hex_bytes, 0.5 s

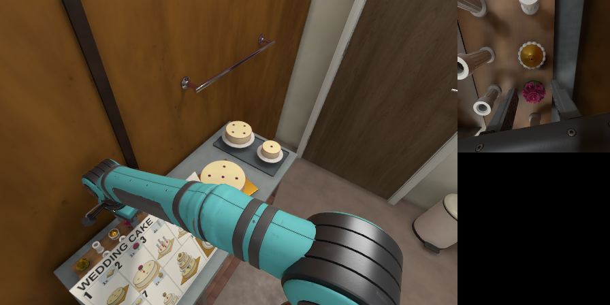R -285 717 360, 0 100 0, -91 0 41, 49. Camera 763, 4 72 69, 100 -6 0

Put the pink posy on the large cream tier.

8007FF6D580A8027FFBC2
